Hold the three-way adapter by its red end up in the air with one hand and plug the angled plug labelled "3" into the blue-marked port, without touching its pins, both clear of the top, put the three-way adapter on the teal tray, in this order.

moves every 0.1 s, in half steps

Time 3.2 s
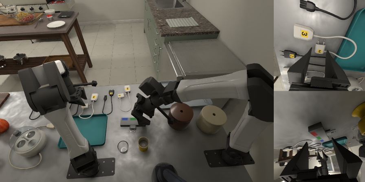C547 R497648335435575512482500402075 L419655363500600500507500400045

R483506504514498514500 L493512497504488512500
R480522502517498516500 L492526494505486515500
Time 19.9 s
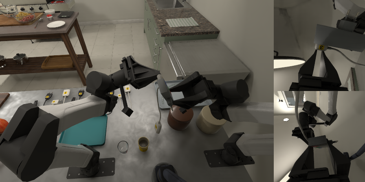C547 R523587319410463478511529405044 L515567322588453507542583536015

R504492495 L500490511
L500488506
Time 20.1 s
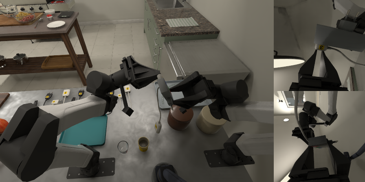C547 R523588319410463477512529405044 L515567323588453508542584536015

L499488502503500499500
hold
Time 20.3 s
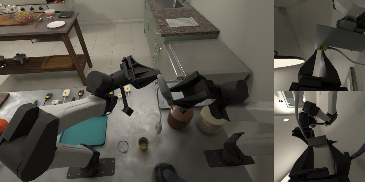C547 R523588319410463477512529405044 L515567324588453508542584536015

hold
hold
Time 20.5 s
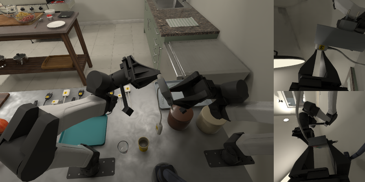C547 R523588319410463477512529405044 L515567324588453508542584536015

hold
hold
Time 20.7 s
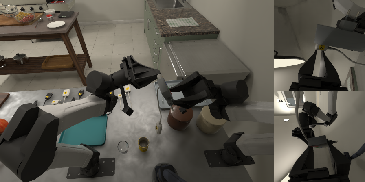C547 R523588319410463477512529405044 L515567324588453508542584536015

hold
hold
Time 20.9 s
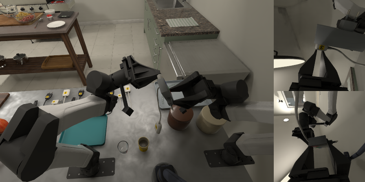C547 R523588319410463477512529405044 L515567324588453508542584536015

hold
hold
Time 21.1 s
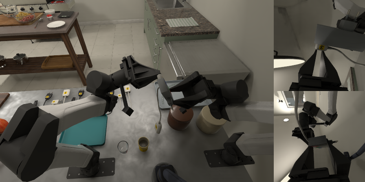C547 R523588319410463477512529405044 L515567324588453508542584536015

R507488499 L477502523501494503500
L455510551500484506500
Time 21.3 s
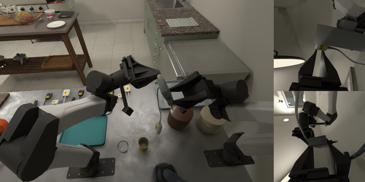C547 R523588319410463477512529405044 L514567325588453509541584536015

R509488499505502504500 L422508600501464509500
R506486502 L398502637504448510500
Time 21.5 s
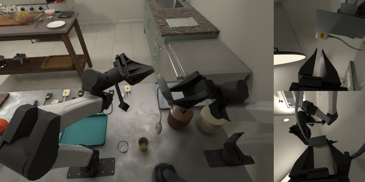C547 R524588319410463477512529405044 L508568333587455519535585540015

R486482523500502500500 L377492651509440510500
R462478545493504497500 L360482650513434512500
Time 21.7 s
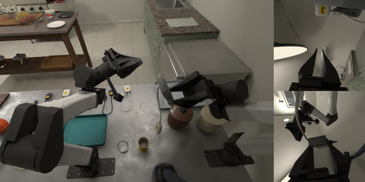C547 R523588320410463478512528405044 L499567345584456533526584547015

R430474575483506489500 L344480637512432513500
R401474600476510484500 L333482626512432513500
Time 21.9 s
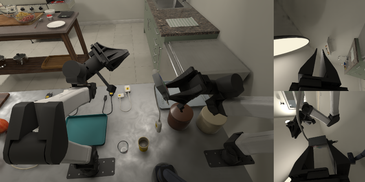C547 R519586324409465478514525404044 L486565355577456547515583553015

R384486612471514477500 L320476621510430513500
R374504621467518471500 L311470617509428510500
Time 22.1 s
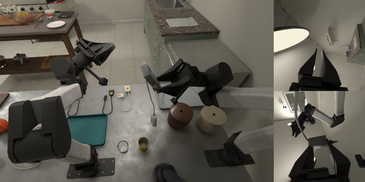C547 R510584331407468481514519403044 L473563364568457559502582558015

R369532617464520466500 L305472599508428512500
R369554608467520460500 L299474579508426512500
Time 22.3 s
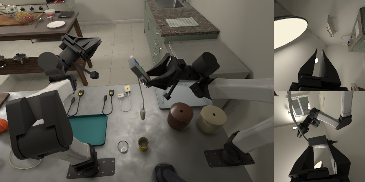C547 R501584339405474485512510401044 L458561371558457569489580559015

R368580590469518455500 L290478558506426511500
R371598572475516451500 L286484542506428511500
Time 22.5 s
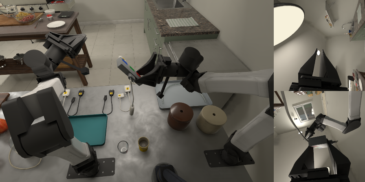C547 R491589345402482489510502401044 L443559374546458578476579557015

R377616551481514447500 L302488529504434510500
R384630530488512445500 L330490519502444510500
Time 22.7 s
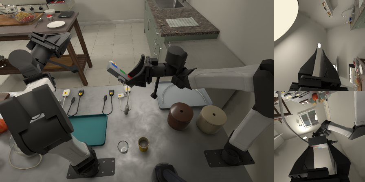C547 R482596349401492492508496400044 L428559376534458584465577553015

R388642510492508445500 L372492512501458507500
R389650495495506444500 L406490507501468507500
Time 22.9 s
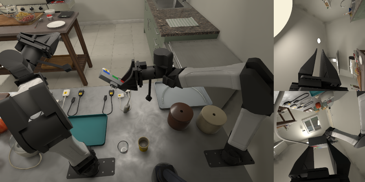C547 R473605349400504493507493400044 L419558376526458587458576549015

R389654485498504441500 L437492506500478504500
R391654477503504441500 L456494506
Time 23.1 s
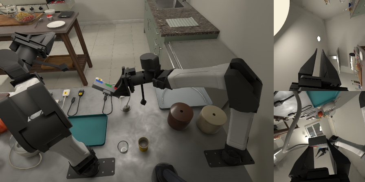C547 R464615347402516492507491401044 L416558376523458588455575548015

R390646468505504440500 L469496507500490500500
R393640456509506441500
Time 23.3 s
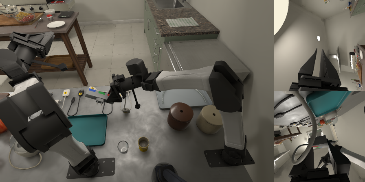C547 R455624345404528492506491401044 L415557376522458588454575547015

R400630439512508440500
R411622427514510439500
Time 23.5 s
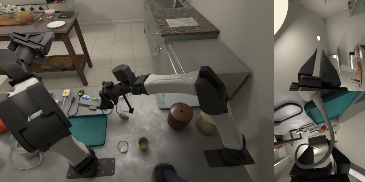C547 R446632340408539493505493400044 L415558376522459588454575547015

R432608422517510442500
R455594430518512447500
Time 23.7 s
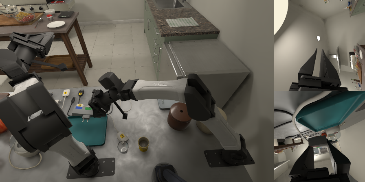C547 R439639333413550495503496400044 L415558376522459588454575547015

R480574449514512456500
R495554470512514466500
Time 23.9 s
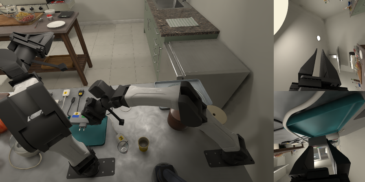C547 R436643327419558498502499400044 L415558376522459588454575547015

R503538488508512475500
R504524502
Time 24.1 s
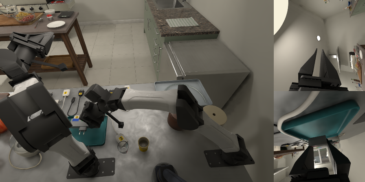C547 R436646325422562500500500400044 L415558376522459588454575547015

hold
hold
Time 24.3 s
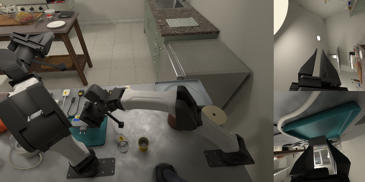C547 R437646326423564502498501400044 L415558376522459588454575547015

R500510504
R498508504501504498500
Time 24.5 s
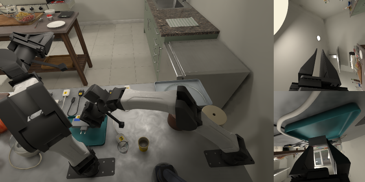C547 R437647326424565503498502400044 L415558376522459588454575547015

hold
R495508502
R491512496504502495500
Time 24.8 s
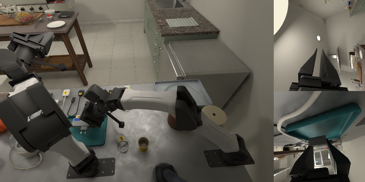C547 R437647326424565503498502400044 L415558376522459588454575547015

R484520491509500493500
R477526488513500495500
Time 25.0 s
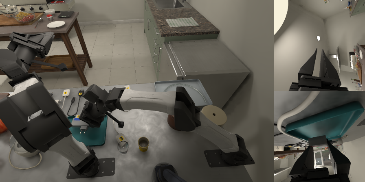C547 R436647326424565505497503400044 L415558376522459588454575547015

R474530485512498498500
R483526484509498499500
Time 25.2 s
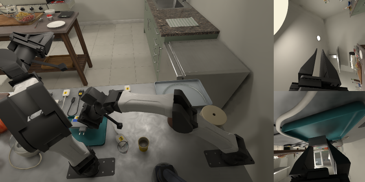C547 R434649325425566506498506400044 L415558376522459588454575547015

R491514490
R494506500507500505500
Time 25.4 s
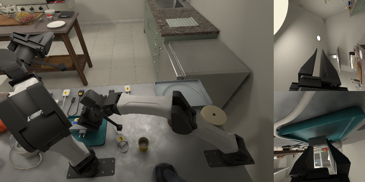C547 R434650324426567506498506400044 L415558376522459588454575547015

R494508504
R494510504
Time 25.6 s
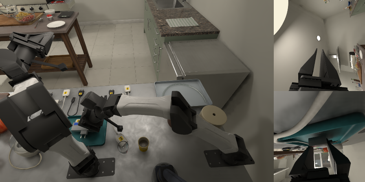C547 R435654324427568506498507400044 L415558376522459588454575547015

R490492502
hold
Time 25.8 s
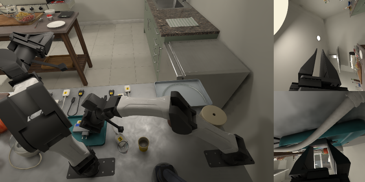C547 R435655324427568506498507400044 L415558376522459588454575547015

hold
hold
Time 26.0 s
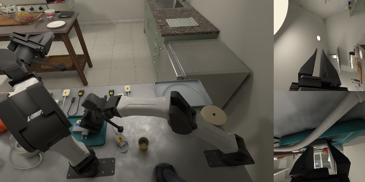C547 R435655324427568507498507400044 L415558376522459588454575547015

hold
R487472501503500508512
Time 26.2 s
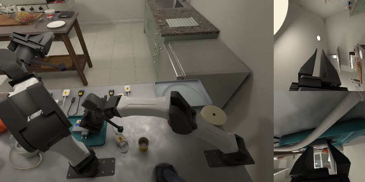C547 R435655324427568507498507400044 L415558376522459588454575547015

R488464502
R493434501502500510500
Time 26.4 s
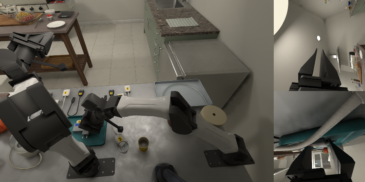C547 R435655324426567507498507400056 L415558376522459588454575547015

R498404504
R520390504502498505500
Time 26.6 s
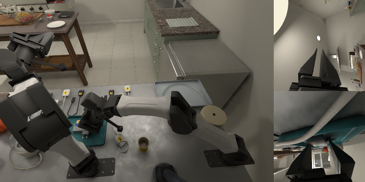C547 R435653324426567507497507400056 L415558376522459588454575547015

R543380505499498502500
R565368501500498500500
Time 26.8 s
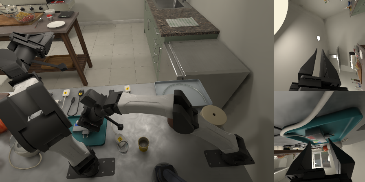C547 R437647325426567507497508400056 L415558376522459588454575547015

R578362495
R579382498
